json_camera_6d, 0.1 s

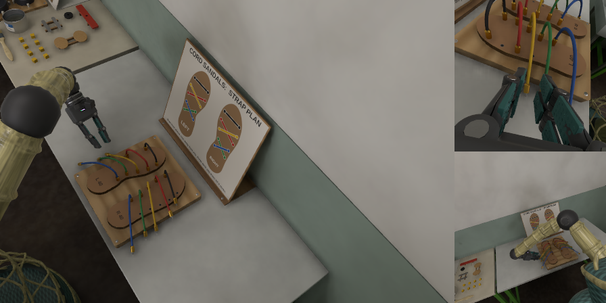R -432 -37 1367, 45 84 29, -73 54 -43, 24. Base. Camera 1206, 8 -56 -82
{"arm": {"position": [-0.432, -0.037, 1.367], "rotation": [0.517, 0.013, -0.856, -0.726, 0.536, -0.431], "gripper": 0.024}, "base": [0.000, 0.000, 0.000]}

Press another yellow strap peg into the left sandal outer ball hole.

{"arm": {"position": [-0.432, -0.037, 1.367], "rotation": [0.517, 0.014, -0.856, -0.726, 0.536, -0.430], "gripper": 0.024}, "base": [0.000, 0.000, -0.001]}
